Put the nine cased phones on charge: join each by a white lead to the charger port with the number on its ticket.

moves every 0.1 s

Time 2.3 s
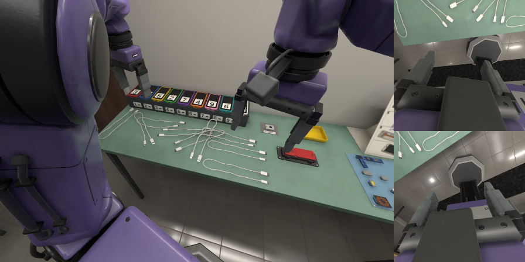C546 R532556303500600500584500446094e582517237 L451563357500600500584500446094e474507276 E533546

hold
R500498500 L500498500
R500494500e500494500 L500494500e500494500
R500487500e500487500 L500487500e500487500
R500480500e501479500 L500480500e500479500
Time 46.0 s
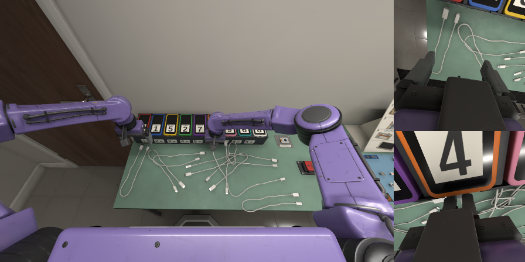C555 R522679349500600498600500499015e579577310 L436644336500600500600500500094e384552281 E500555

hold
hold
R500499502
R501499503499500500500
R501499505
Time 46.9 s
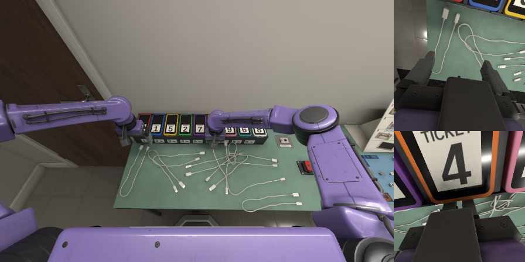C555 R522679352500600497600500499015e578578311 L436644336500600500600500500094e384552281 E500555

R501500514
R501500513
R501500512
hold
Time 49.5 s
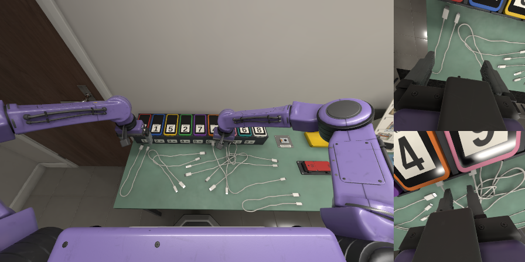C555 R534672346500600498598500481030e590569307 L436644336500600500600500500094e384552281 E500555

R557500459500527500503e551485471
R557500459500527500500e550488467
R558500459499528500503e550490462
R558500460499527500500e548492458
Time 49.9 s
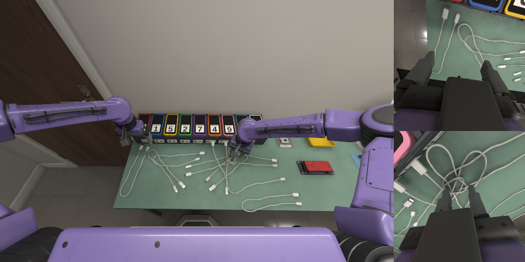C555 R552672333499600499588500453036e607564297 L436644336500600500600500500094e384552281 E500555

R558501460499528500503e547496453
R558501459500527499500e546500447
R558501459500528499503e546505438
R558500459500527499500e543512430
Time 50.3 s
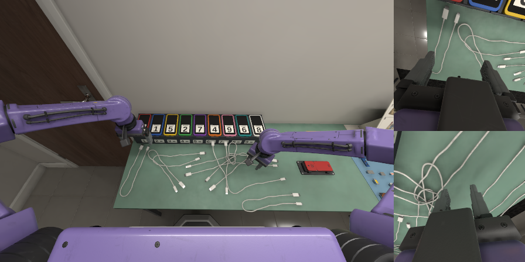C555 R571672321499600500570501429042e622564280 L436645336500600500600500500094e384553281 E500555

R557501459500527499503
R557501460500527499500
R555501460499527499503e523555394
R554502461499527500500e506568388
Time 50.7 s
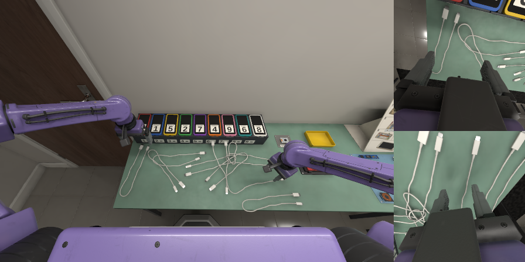C555 R589671309499600501546501411048e634573252 L436644336500600500600500500094e384552281 E500555

R554502460499526499500
R555502460499526499500
R554501460499525498504
R547501466499521498500
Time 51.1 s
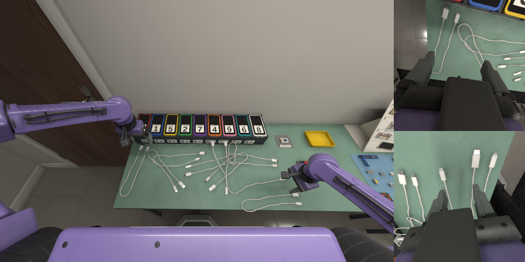C555 R605672297498600501520501402052e630591221 L436644336500600500600500500094e384553281 E500555

R538501473499517498500e482510461
R524501483
R513501491
R505500497499502499500
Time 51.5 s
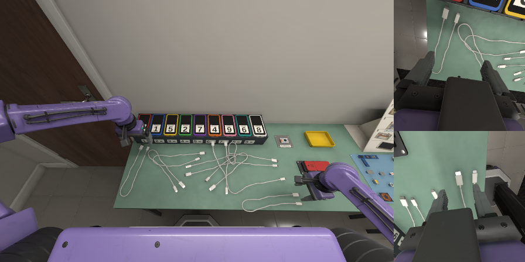C555 R615672290499600501505501400052e626594210 L436644336500600500600500500094e384553281 E500555

R502500499
hold
hold
R499509500500501500473
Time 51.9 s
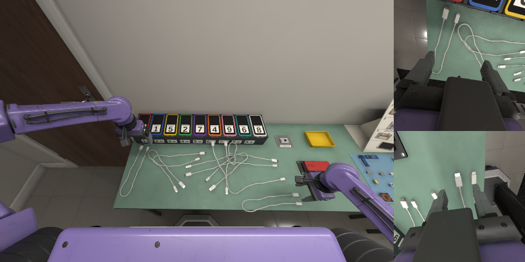C555 R616672290500600500504500400052e626594210 L436645336500600500600500500094e384553281 E500555

R498518500
R497527501500502500500
R497531501e503506511
R498530501e502507510
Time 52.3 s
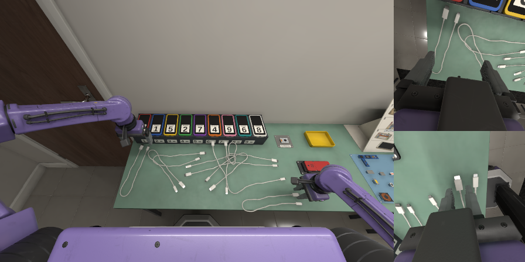C555 R615679290500600500503500400025e627594213 L436645336500600500600500500094e384552281 E500555

R498525500500501500500
R499516500
hold
hold
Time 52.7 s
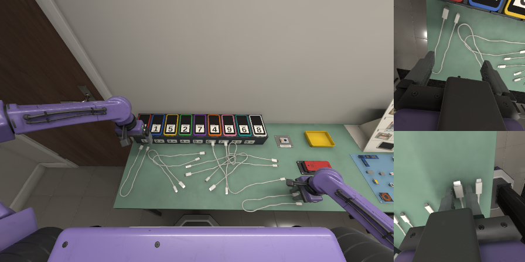C555 R614686290500600499502499400025e627596216 L436644336500600500600500500094e384552281 E500555

hold
hold
R500500500501500500475
hold
R500500500500500500500
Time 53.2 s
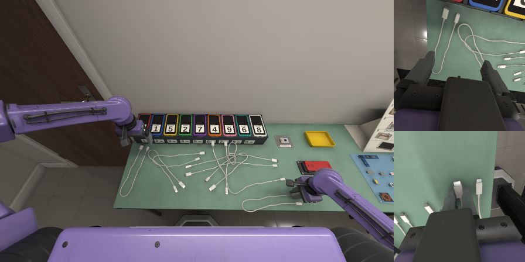C555 R614686290500600500502500400015e627596215 L436644336500600500600500500094e384552281 E500555

hold
R500496500
R500491500
R500483500
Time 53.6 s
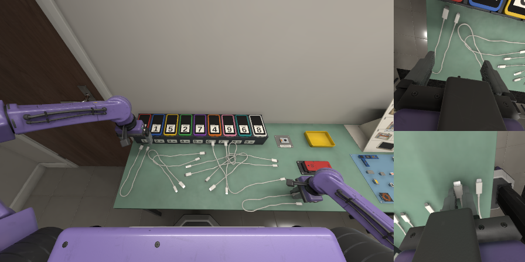C555 R614685290500600500502500400015e627596215 L436644336500600500600500500094e384552281 E500555

R500476499
R500473500e497497490
R500475500500500500500
R500482500
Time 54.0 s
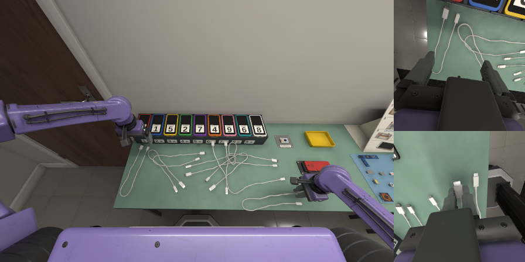C555 R614677291500600500502500400015e627595212 L436644336500600500600500500094e384553281 E500555

R500489500
hold
hold
hold
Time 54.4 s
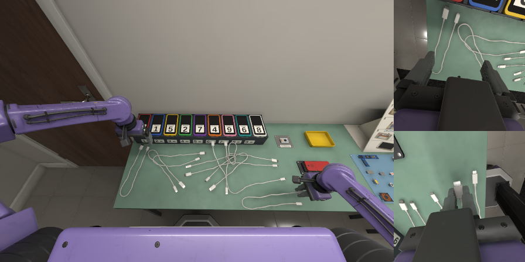C555 R614674290500600500502500400015e626594211 L436645336500600500600500500094e384553281 E500555

hold
R493500506500495500500
R485500514500489500500
R474499526500480500500
R466499534500474501500
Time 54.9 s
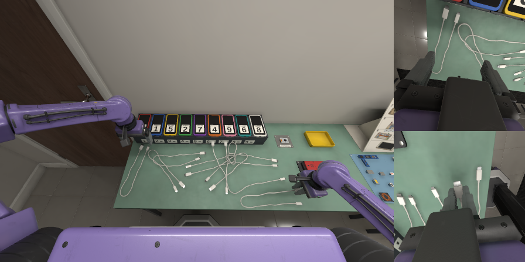C555 R611675294500600500511500401015e629593217 L436644336500600500600500500094e384553281 E500555

R461498540500469501500
R460497542500468501500
R461497541500468500500e508437597
R462497540501468500500e494433601
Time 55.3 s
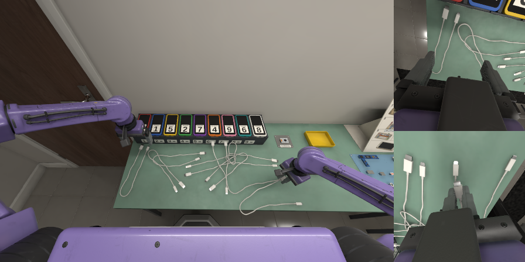C555 R598674307500600499544499410015e635580243 L436644336500600500600500500094e384552281 E500555

R461497540500468501500e480443595
R458497542500467501500e472460583
R456498543500466501500
R455498543500466501500
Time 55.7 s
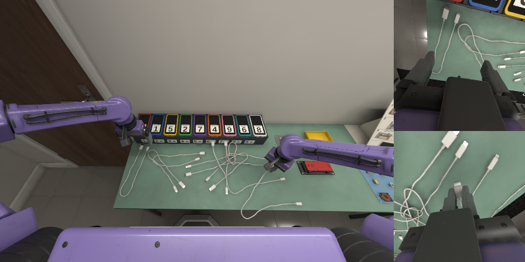C555 R586673319501600499573499432015e628564271 L436644336500600500600500500094e384552281 E500555

R455498542500466502500
R455498542500467502500
R456498542500467502500e465503542
R457500543501467501500e466509538
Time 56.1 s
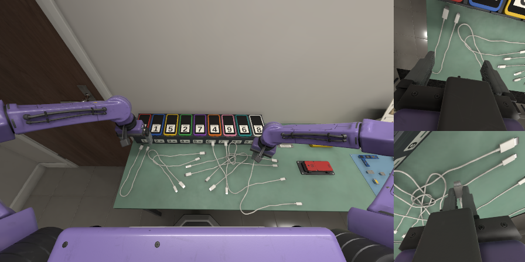C555 R572673333500600499593499462015e616562288 L436644336500600500600500500094e384552281 E500555

R460508540501469501500e466517535
R463517537501472500500
R473520531500479501500
R483518526501487501500
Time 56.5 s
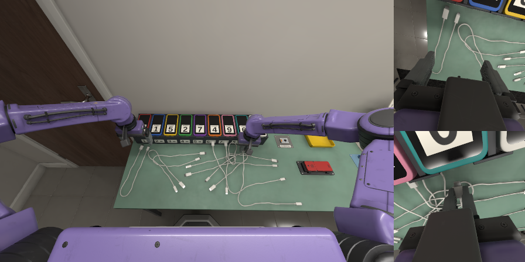C555 R560677345500600499600499494015e604568299 L436645336500600500600500500094e384553281 E500555

R492511518501494501500
hold
hold
hold
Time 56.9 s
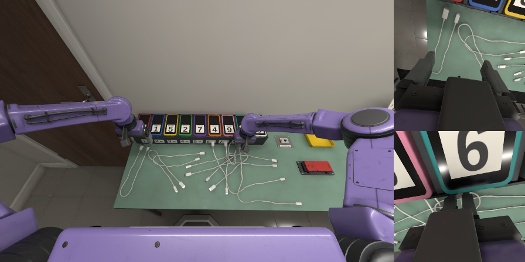C555 R558680349500600499600500499015e601571301 L436645336500600500600500500094e384553281 E500555

hold
R501500502499500499500
R501500504499499499500
R501500506
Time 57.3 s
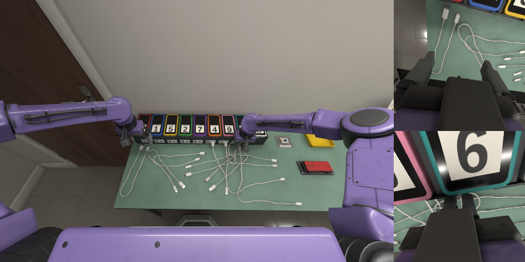C555 R558680350500600499600500499015e601571302 L436645336500600500600500500094e384553281 E500555

R501500507
R500499509
R500499510
R500500512
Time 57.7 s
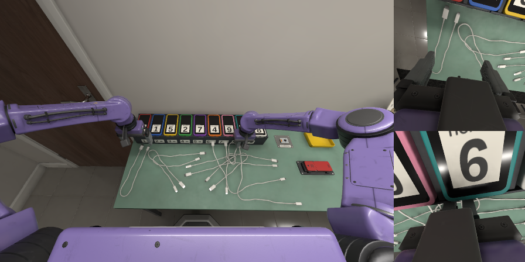C555 R558680352500600498600500500015e599572303 L436645336500600500600500500094e384553282 E500555

R501500514
R501500513
R501500512
hold
